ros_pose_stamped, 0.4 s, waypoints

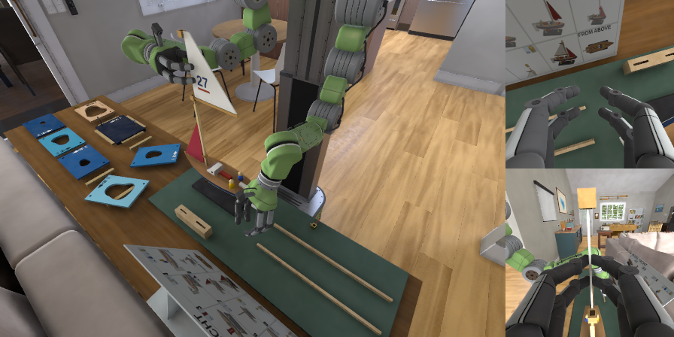R 479 -72 1194, 1 100 -6, 100 -1 0, 0, tips 18 -5 145, 18 7 147, -18 8 145, -18 -4 146. L 593 200 861, 40 -13 -91, -31 -95 0, 28, tips 19 22 147, 18 -23 146, -18 -22 146, -18 22 146. Base. Camera 878 447 1452, -56 -45 -70, -62 79 -1
right_pose: {position: {x: 0.4786, y: -0.0721, z: 1.1942}, orientation: {x: -0.520, y: -0.511, z: -0.487, w: 0.482}}
right_gripper: {position: 0.0000}
right_thumb: {thumb_x: 0.0184, thumb_y: -0.0050, thumb_z: 0.1453}
right_index: {index_x: 0.0184, index_y: 0.0068, index_z: 0.1466}
right_middle: {middle_x: -0.0184, middle_y: 0.0075, middle_z: 0.1454}
right_ring: {ring_x: -0.0184, ring_y: -0.0044, ring_z: 0.1460}
left_pose: {position: {x: 0.5932, y: 0.2002, z: 0.8612}, orientation: {x: 0.965, y: -0.152, z: 0.212, w: 0.033}}
left_gripper: {position: 0.0283}
left_thumb: {thumb_x: 0.0186, thumb_y: 0.0217, thumb_z: 0.1466}
left_index: {index_x: 0.0184, index_y: -0.0226, index_z: 0.1460}
left_middle: {middle_x: -0.0184, middle_y: -0.0220, middle_z: 0.1463}
left_ring: {ring_x: -0.0184, ring_y: 0.0218, ring_z: 0.1464}
base: {forward: 0.0000, left: 0.0000, turn_left: 0.000}

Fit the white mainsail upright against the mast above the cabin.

right_pose: {position: {x: 0.4781, y: -0.0706, z: 1.0335}, orientation: {x: -0.524, y: -0.509, z: -0.484, w: 0.482}}
right_thumb: {thumb_x: 0.0185, thumb_y: 0.0256, thumb_z: 0.1232}
right_index: {index_x: 0.0184, index_y: -0.0389, index_z: 0.1080}
right_middle: {middle_x: -0.0184, middle_y: -0.0336, middle_z: 0.1134}
right_ring: {ring_x: -0.0184, ring_y: 0.0385, ring_z: 0.1100}
left_gripper: {position: 0.0287}
left_thumb: {thumb_x: 0.0186, thumb_y: 0.0214, thumb_z: 0.1463}
left_index: {index_x: 0.0184, index_y: -0.0225, index_z: 0.1461}
left_middle: {middle_x: -0.0184, middle_y: -0.0221, middle_z: 0.1463}
left_ring: {ring_x: -0.0184, ring_y: 0.0219, ring_z: 0.1463}
